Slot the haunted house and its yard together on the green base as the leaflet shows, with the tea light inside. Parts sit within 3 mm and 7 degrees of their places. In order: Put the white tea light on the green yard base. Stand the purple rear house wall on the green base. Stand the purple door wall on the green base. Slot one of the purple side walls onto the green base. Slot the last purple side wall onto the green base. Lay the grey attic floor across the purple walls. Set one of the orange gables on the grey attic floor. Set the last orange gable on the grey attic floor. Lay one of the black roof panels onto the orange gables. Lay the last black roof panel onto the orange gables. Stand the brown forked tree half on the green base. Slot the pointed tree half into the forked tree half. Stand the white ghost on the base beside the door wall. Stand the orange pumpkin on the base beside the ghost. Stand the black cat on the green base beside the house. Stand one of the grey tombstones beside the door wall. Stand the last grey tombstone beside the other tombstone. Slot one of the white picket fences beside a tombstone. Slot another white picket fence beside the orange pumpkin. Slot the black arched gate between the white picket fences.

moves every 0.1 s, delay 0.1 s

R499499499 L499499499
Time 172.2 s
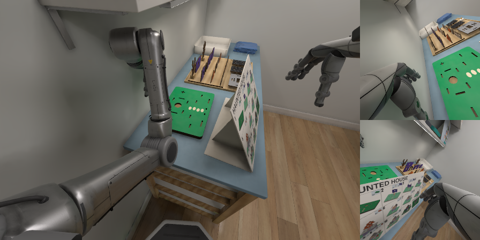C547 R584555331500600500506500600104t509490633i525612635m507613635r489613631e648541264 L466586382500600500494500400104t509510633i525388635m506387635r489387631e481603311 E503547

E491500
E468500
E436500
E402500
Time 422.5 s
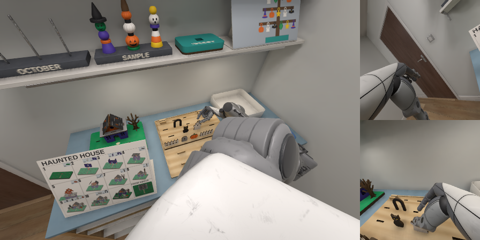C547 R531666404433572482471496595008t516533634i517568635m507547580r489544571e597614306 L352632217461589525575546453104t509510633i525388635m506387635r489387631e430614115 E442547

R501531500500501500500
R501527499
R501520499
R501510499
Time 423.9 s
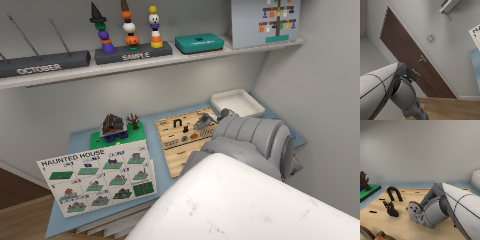C547 R531680404433572483471496596000t517540635i518562636m507547580r489544571e591620307 L352632217461589525575546453104t509510633i525388635m506387635r489387631e430614115 E442547

Rt501506498i501494498
Rt502518493i503483493m500500498r500500497
R500498499t503528486i505473485m500500496
R500490499t504531485i506470484r500500497
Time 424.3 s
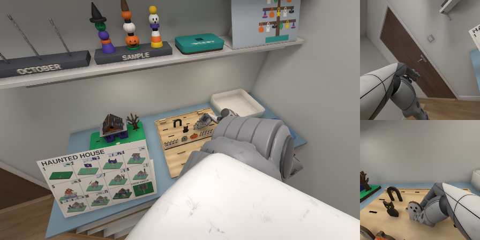C547 R531680404433572482471496596000t517542634i518560636m507547579r489544571e591620307 L352632217461589525575546453104t509510633i525388635m506387635r489387631e430614115 E442547

R500479499t503531485i505470484m500500497r500500497
R499466499501500500500t503530485m500500497r500500497
R496457498502500500500t503530485m500500497r500500497
R487454496502500500500t503530485m500500497r500501497
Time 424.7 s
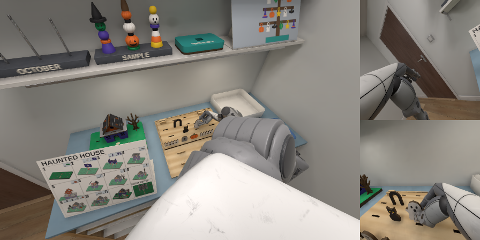C547 R531672404433572483471496596000t517543634i518559635m507547575r489544566e594617306 L352632217461589525575546453104t509510633i525388635m506387635r489387631e430614115 E442547

R477456493503500500500t503530486m500500497r500501497
R464468490503500499500t503530486m500500497r500501497
R455482488503501499500t503530486m500500497
R450496487504501499500t503530486m500501497r500501498e474529494
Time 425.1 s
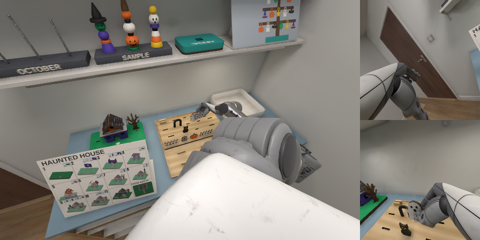C547 R521655401434574486472493596000t517544634i518559635m507547571r489545562e598614304 L352632217461589525575546453104t509510633i525388635m506387635r489387631e430614115 E442547

R449505487504500499500t503530485e466535492
R448510487504500499500t503530485r499501499
R449511487504500500500t503530485
R450511487504500500500t503530486
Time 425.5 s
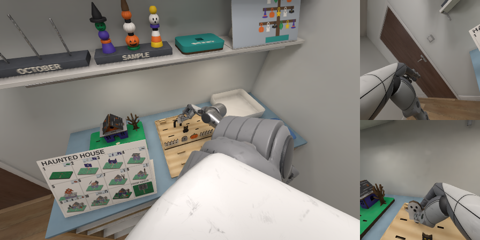C547 R500656397436576491472488595000t517544634i518559635m507548568r489546560e585627302 L352632217461589525575546453104t509510633i525388635m506387635r489387631e430614115 E442547

R450511486504500501500t503530486
R450512486504501502500t503530486
R451512487503501502500t503530486
R450512487503500503500t503530486
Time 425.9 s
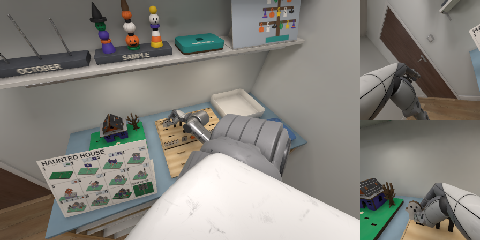C547 R478661391435576495473483595000t517544634i518559635m507548568r488546560e567639297 L352632217461589524575546453104t509510633i525388635m506387635r489387631e430614115 E442547

R451512487503500504500t503530486e460514489
R452512488503501504500t503530486e471509496
R454511488503501504500t503530486e479505502
R460510489503500504500t503530486e480504501
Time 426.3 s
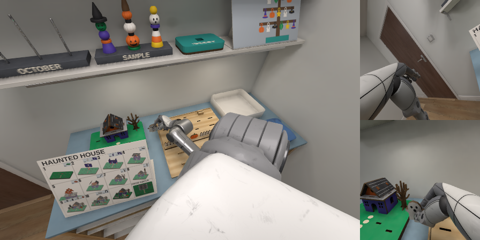C547 R457666386431573499474478594000t517544634i518559635m507548568r488546560e551645294 L352632217461589525575546453104t509510633i525388635m506387635r489387631e431614115 E442547

R468508491502500504500t503530485e477505497
R482504495t503530485
Rt503530486
R501499500t503530486
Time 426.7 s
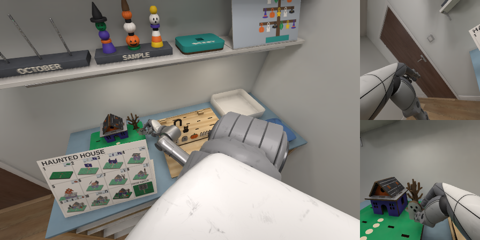C547 R443669383428570501476474593000t517544634i518559635m507548568r488546560e543647293 L352632217461589525575546453104t509510633i525388635m506387635r489387631e431614115 E442547

Rt503530486i506469484
Rt503530486
Rt503530486
R502500500t503530486
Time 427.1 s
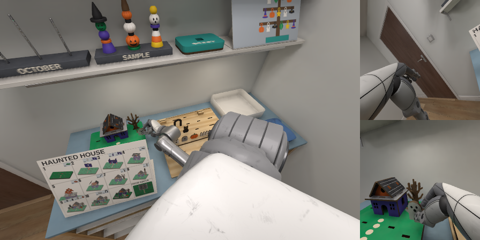C547 R442669383428569501476474593000t517543634i518559635m507548568r488546560e542647293 L352632217461589525575546453104t509510633i525388635m506387635r489387631e431614115 E442547

R502500501t503530485
R502500501t503530485
Rt503530485
Rt503530486
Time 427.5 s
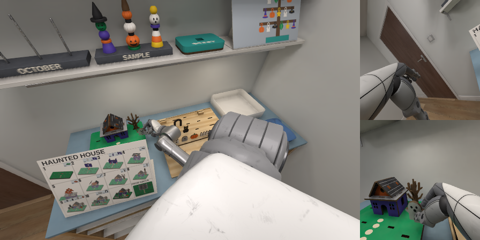C547 R443670383428569501476474593000t517543634i518559635m507548568r488546560e543647293 L352632217461589525575546453104t509510633i525388635m506387635r489387631e431613115 E442547

Rt503530486
Rt503530486e507497507
Rt503530485e520493519
Rt503530485e527490528
Rt503530485e527488531
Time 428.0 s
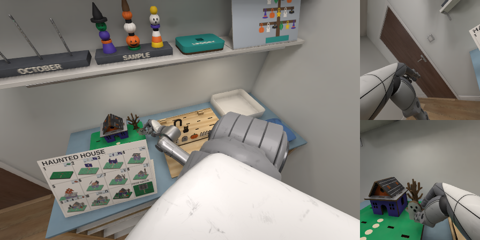C547 R443670383428570501476474593000t517543634i518559635m507548568r488546560e547646297 L352632217461589525575546453104t509510633i525388635m506387635r489387631e431614115 E442547

Rt502530486e525486531
Rt502530486e522484531
Rt502530486e519483531
Rt502530485e517483531
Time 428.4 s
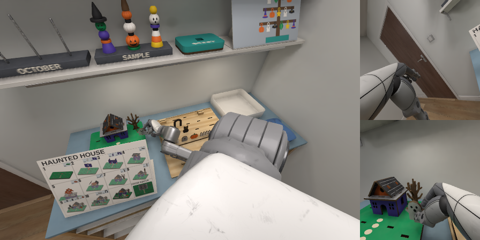C547 R443670383428570501476474593000t517543634i518559635m507548568r488546560e557640309 L352632217461589525575546453104t509510633i525388635m506387635r489387631e431614115 E442547

Rt502530485e515482532
Rt502530485e513479533
Rt502530486e511476535
R501499499t502530486e509474537
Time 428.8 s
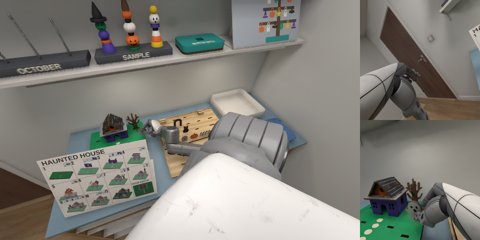C547 R443670383428570502476473593000t517544634i518559635m507548568r488546560e563632322 L352632217461589525575546453104t509510633i525388635m506387635r489387631e431614115 E442547

Rt502530486e506471539
Rt502530485e502467542
Rt502530485e498464544
Rt502530485e494464542
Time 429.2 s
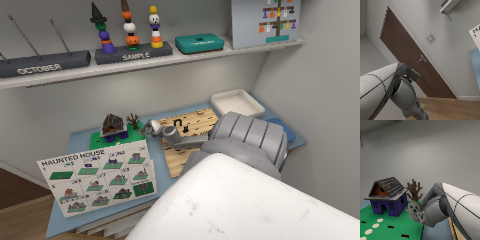C547 R443670383428569502476473593000t517543634i518559635m507548568r488546560e566620338 L352632217461589525575546453104t509510633i525388635m506387635r489387631e431614115 E442547

Rt502530485e494475528
R501499500t502530486
Rt502530486i506469483
Rt502530486
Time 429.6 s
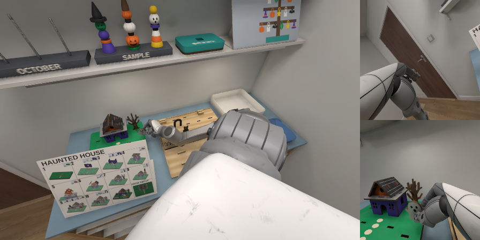C547 R443670383428569501476473593000t517544634i518559635m507548568r488546560e565610349 L352632217461589525575546453104t509510633i525388635m506387635r489387631e431614115 E442547

Rt502530485
R496500497500499500500t502530485
R486503492501498500500t502530485e491514492
R476503487502498501500t502530486e485527483
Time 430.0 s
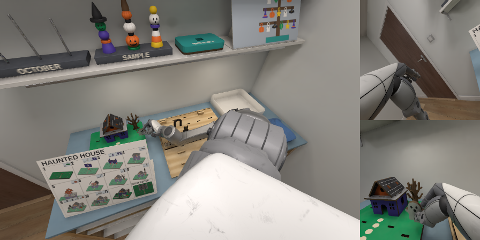C547 R442670383428569501475473593000t517543634i518559635m507548568r488546560e564610350 L352632217461589525575546453104t509510633i525388635m506387635r489387631e431614115 E442547

R467500484502498502500t502529486e478531481
R464496484502499502500t502529486
R465495485502499502500t502530486
R473500488t502530486
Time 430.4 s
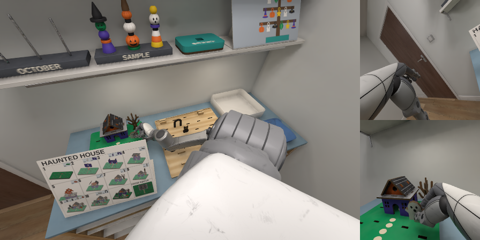C547 R429670377426568500473471592000t517543634i518559635m507548568r488546560e556621344 L352632217461589525575546453104t509510633i525388635m506387635r489387631e431613115 E442547

R483507492t502530486
R492509496t502530486
R498507499t502530486
R500503499t502530485
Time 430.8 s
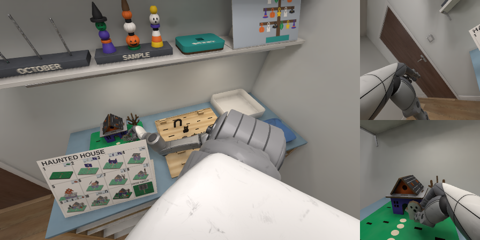C547 R420672373426567501473470591000t517543634i518559635m507548568r488546560e548626341 L353632217461589525575546453104t509510633i525388635m506387635r489387631e431613115 E442547

R501502500t502530485
Rt502530486e499499502
Rt502530486
Rt502529486
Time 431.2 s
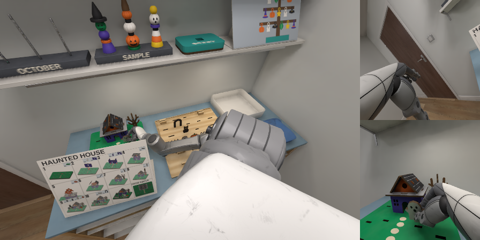C547 R420674374426567501473470591000t517543634i518559635m507548568r488546560e548626341 L352632217461589525575546453104t509510633i525388635m506387635r489387631e431613115 E442547

Rt502530486
Rt502530486
Rt502530486
Rt502530486
R501498499t502530486
Rt502530486
Rt502530486
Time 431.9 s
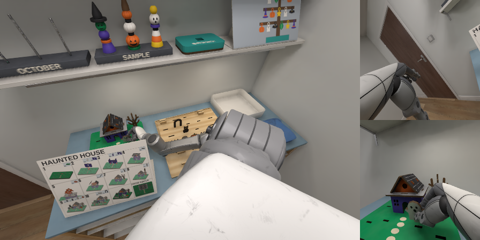C547 R420673373426567501473470591000t517543634i518559635m507548568r488546560e548626341 L352632217461589525575546453104t509510633i525388635m506387635r489387631e431613115 E442547

Rt502530486
Rt502530486
Rt502530486
R501503499500501500500t502530486
R501508498499503500500t502530486
R501508497t502530486
R501505496t502530486
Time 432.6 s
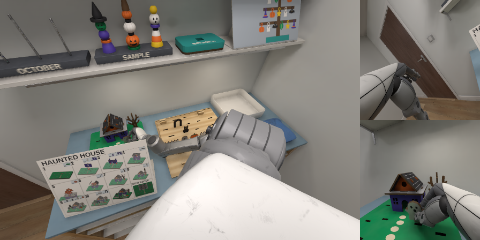C547 R420676373426567502475470592000t517543634i518559635m507548568r488546560e547627340 L352632217461589525575546453104t509510633i525388635m506387635r489387631e431613115 E442547

R502503497t502530486
R502501497499500500500t502530486
R501499499495500498500t502530486
R500498501491500497500t502530486
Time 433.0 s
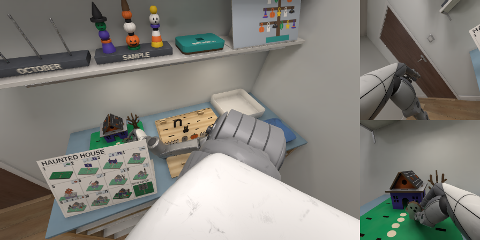C547 R421677372426567501475472593000t517543634i518559635m507548568r488546560e547629338 L352632217461589525575546453104t509510633i525388635m506387635r489387631e431613115 E442547

R500499503489500496500t502530485
R500501503489500496500t502530485
R499501504491500496500t502530485
R499501504494500497500t502530485
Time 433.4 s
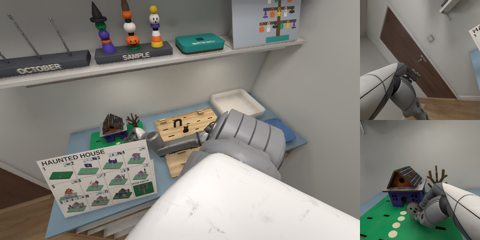C547 R420678373430570490475488596000t517543634i518559635m507548568r488546560e546624344 L352632217461589525575546453104t509510633i525388635m506387635r489387631e431613115 E442547

R500500502497500498500t502530486
Rt502530486
Rt502530486
Rt502530486
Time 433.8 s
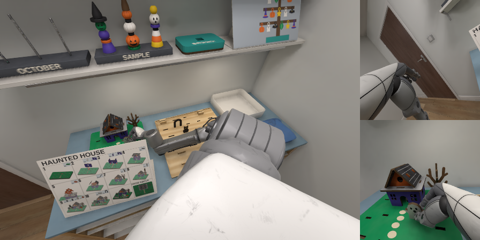C547 R420678374431572488474492596000t517543634i518558635m507548568r488546560e545621348 L353632217461589525575546453104t509510633i525388635m506387635r489387631e431613115 E442547

Rt502530486
Rt502530486
R500499500499500500500t502530486e498496504
R499499502493500497500t502531486e493485516
R498500505487500494500t502531486
R499501504489500495500t503531486
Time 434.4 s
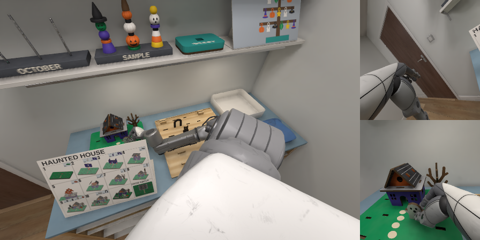C547 R420678374432572485474496597000t517543634i518558635m507548568r488546560e544619350 L352632217461589525575546453104t509510633i525388635m506387635r489387631e431614115 E442547

R501501501t503531485
R501500499t503531485
Rt503531485
R501499499t503531485
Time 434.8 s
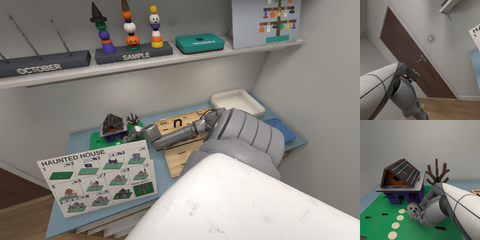C547 R420679375436573478474507596000t517543634i518558635m507548568r488546560e542614355 L353632217461589525575546453104t509510633i525388635m506387635r489387631e431614115 E442547

Rt503531485
Rt502525489i504475488
Rt500510497i501490497
R501498499t500499500i500501500
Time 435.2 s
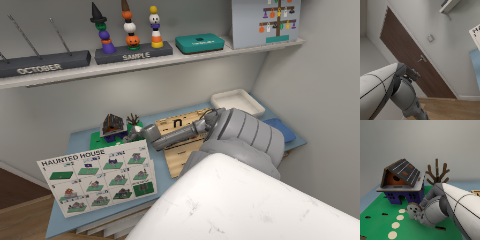C547 R420679375436573478474507596000t517543634i518559635m507548568r488546560e542615355 L353632217461589525575546453104t509510633i525388635m506387635r489387631e431614115 E442547

hold
hold
Rt500500499i500500499
Rt500498500i500502500
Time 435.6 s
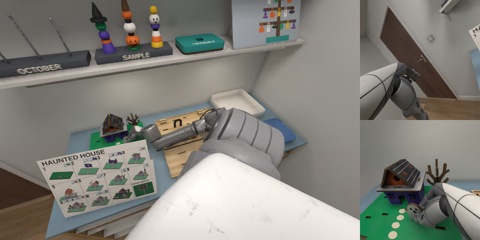C547 R420679375436573478474507596000t517540635i518561635m507548568r488546560e542614355 L353632217461589525575546453104t509510633i525388635m506387635r489387631e431614115 E442547

R501498500t499493500i499507500m500500502r500499503
R501496500t499492500i499508500m500500504r500499506
R506490501t499495500i498505500m500499504
R514484503i499501500m500499508r501499506
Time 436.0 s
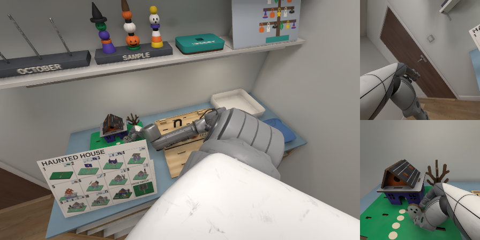C547 R420678375436573478474507596008t516534634i517567635m507548571r488545565e542614355 L353632217461589525575546453104t509510633i525388635m506387635r489387631e431614115 E442547

R522477505r501499505e520477513
R528473506t500501500m500501504r501499504
R535473505500499500500m499500502r500499502
R541478503m499500502
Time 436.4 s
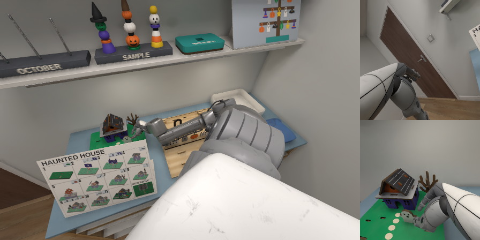C547 R430668377436573478475507596008t516533634i517568635m507548577r490544570e551605360 L353632217461589525575546453104t509510633i525388635m506387635r489387631e431614115 E442547

R545484500501498500500
R547490497m500500502e540478493
R547494495502499500500e538480490
R545498494503499498500
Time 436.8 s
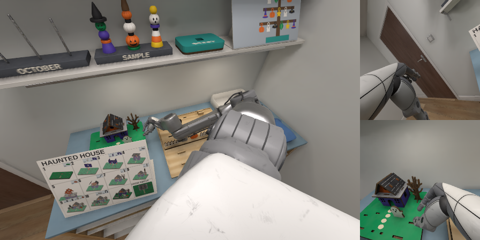C547 R449662377437574478473505596007t516534634i517567635m507547580r489543571e567594359 L352632217461589525575546453104t509510633i525388635m506387635r489387631e431613115 E442547

R539500493504499496500
R532500494504499496500
R519500497
hold
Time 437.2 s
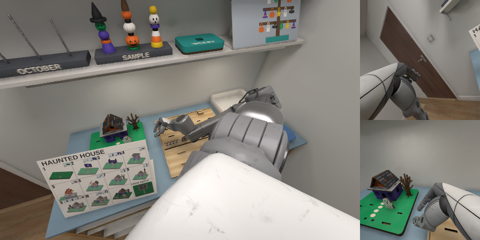C547 R464662375441578481472501596007t516534634i517567635m507547580r489543571e580587355 L352632217461589525575546453104t509510633i525388635m506387635r489387631e430614115 E442547

hold
hold
B499499500
B495494500
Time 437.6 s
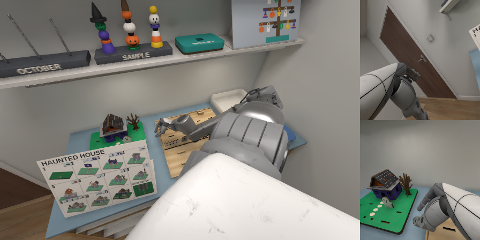C547 R465662375441578481472502596007t516534634i517567635m507547580r489543571e581587354 L352632217461589525575546453104t509510633i525388635m506387635r489387631e431614115 E442547

B487483500
B478471501
B471461501
R507501502500500500500 B468457501
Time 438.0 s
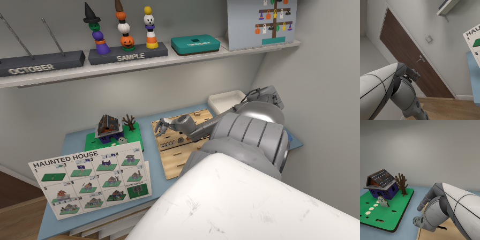C547 R466662375441579482472501596007t516534634i517567635m507547580r489543571e581587354 L354633217461589525575546453104t509510633i525388635m506387635r489387631e430613115 E442547

B469458501
B473464501
B480474501
R495498497 B490486501
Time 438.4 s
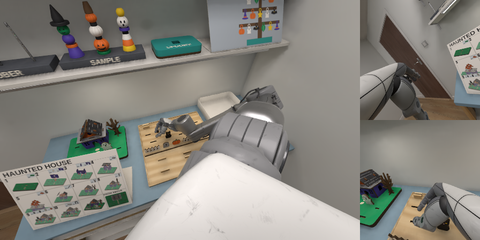C547 R464663374441578481472502596007t516534634i517567635m507547580r489543571e577586353 L351631217460588524575547453104t509510633i525388635m506387635r489387631e427614113 E442547

hold
hold
hold
hold
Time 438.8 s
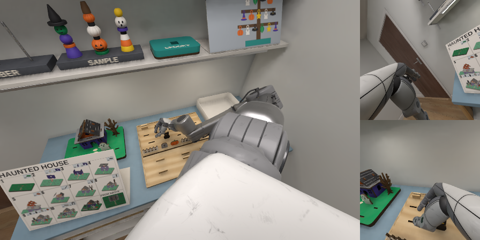C547 R465662375441579482472501596007t516534634i517567635m507547580r489543571e581586355 L352632217461589525575546453104t509510633i525388635m506387635r489387631e431613115 E442547

hold
hold
hold
hold
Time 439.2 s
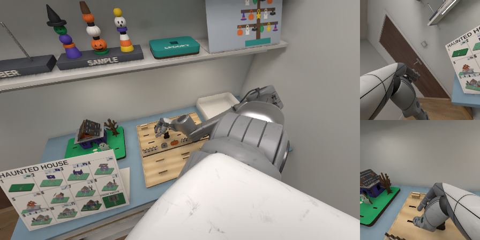C547 R465662375441579481472501596007t516534634i517567635m507547580r489543571e580586354 L352632217460589525575547453104t509510633i525388635m506387635r489387631e430614115 E442547

hold
R513497500501500499500
R527495500502499498500
R538496497505499495500
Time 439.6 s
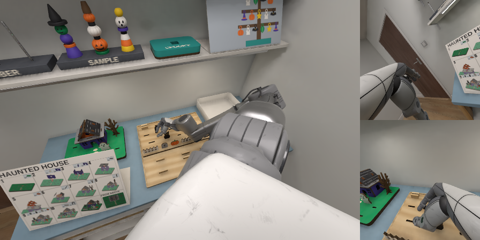C547 R469662375442579482472501596007t516534634i517567635m507547580r489543571e582585354 L352632217461589525575546453104t509510633i525388635m506387635r489387631e431614115 E442547

R542499493507500493500e520477492
R541503491506500492500e517478493
R535506491505500493500e516485491
R525510493504500495500e512497490
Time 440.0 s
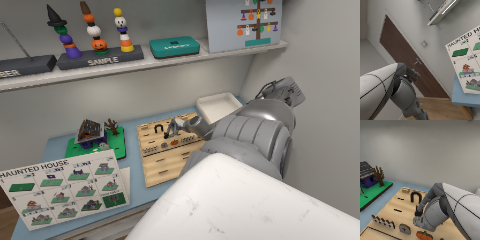C547 R485662373451586489471496596007t516534634i517567635m507547580r489543571e591576351 L352632217461589525575546453104t509510633i525388635m506387635r489387631e430614115 E442547

R515514495e506506492
R507511498
R502506499
R501503499
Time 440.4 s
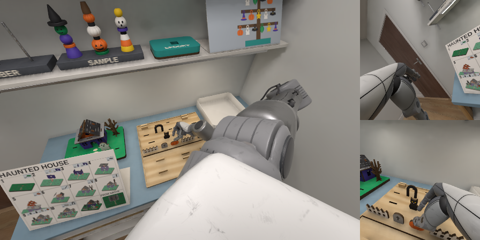C547 R491667371453588491471494596007t516534634i517567635m507547580r489543571e594576347 L352632217461589525575546453104t509510633i525388635m506387635r489387631e430614115 E442547

hold
hold
R500499499
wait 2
R501511499
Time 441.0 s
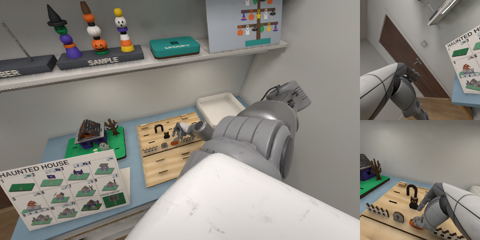C547 R491668371453588491471494595007t516534634i517567635m507547580r489543571e594577347 L352632217461589525575546453104t509510633i525388635m506387635r489387631e430614115 E442547

R502523499501500500500
R502526500
R502521499e497519493
R501512499e497510498
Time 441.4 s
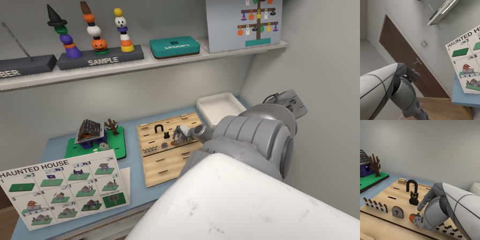C547 R491676371453588491471494595007t516534634i517567635m507547580r489543571e594585343 L352632217461589525575546453104t509510633i525388635m506387635r489387631e430614115 E442547

Re499502500
R501500499
hold
Rt501502500i500499500
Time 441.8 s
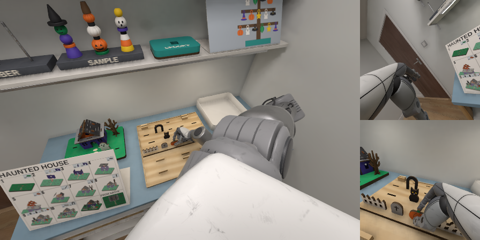C547 R491679371453588492471494595007t516534634i517567635m507547580r489543571e593588342 L352632217461589525575546453104t509510633i525388635m506387635r489387631e430614115 E442547

Rt501505500i500496500
R500500499t501505500
Rt501505500i500496500
Rt501505500i501496500
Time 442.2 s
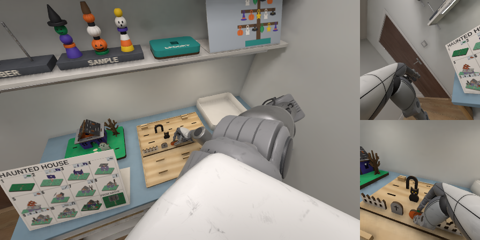C547 R491679371453588492471494595002t516538634i517564635m507547580r489543571e593588342 L352632217461589525575546453104t509510633i525388635m506387635r489387631e430614115 E442547

Rt501504500i501496500
Rt501504500i501496500
Rt500505498i500495498
Rt502517493i503484493m500500497r500500498
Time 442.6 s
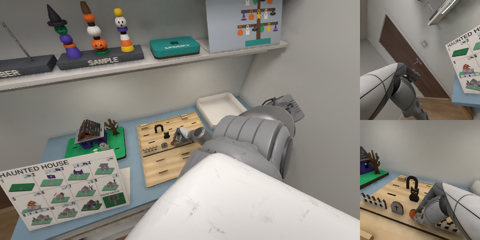C547 R491679371453588492471494595000t517542635i518561636m507547580r489543571e593588342 L352632217461589525575546453104t509510633i525388635m506387635r489387631e430614115 E442547

Rt503528487i505473487r500500497
R500497500t503531485i505471485m500500496r500500497
R500489500t503530486i505471485m500500497r500500497
R500480499t503530485m500500497r500500497
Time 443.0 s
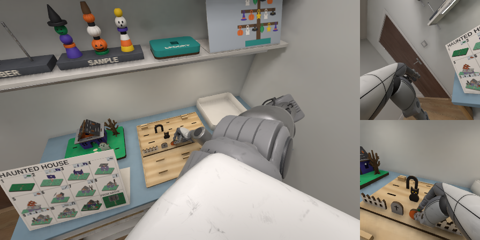C547 R491679371453588492471494595000t517544634i518559635m507547577r489543568e593588343 L352632217461589525575546453104t509510633i525388635m506387635r489387631e430614115 E442547

R497468498t503529485m500500497r500500497
R490461497t504529485m500500497r500501497
R477463495500501500500t503529486m500500497r500501497e486476523
R465471493t503529486m500500497r500501497
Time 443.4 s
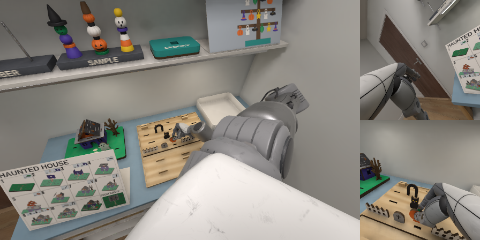C547 R489667371453588492471494595000t518544633i518559635m507547573r489544564e593578347 L352632217461589525575546453104t509510633i525388635m506387635r489387631e430614115 E442547

R455482492499501500500t503529486m500500497
R451491491t503529486m500500497r500501498
R449496492499501499500t503529486m500501497
R450499493t503529486r500502499e459532514
